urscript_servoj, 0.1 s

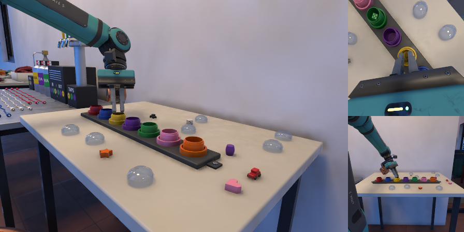R joints 15 -9 120 -26 82 -58, 458 -209 57, -32 -37 -87, -76 65 0, 12. Camera 0 -680 191, 84 50 -23, 52 -86 4
servoj([0.2636, -0.1484, 2.0998, -0.4607, 1.4396, -1.0067])
rq_move(227)

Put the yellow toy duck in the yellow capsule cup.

servoj([0.2634, -0.1490, 2.0961, -0.4604, 1.4448, -1.0088])
rq_move(157)
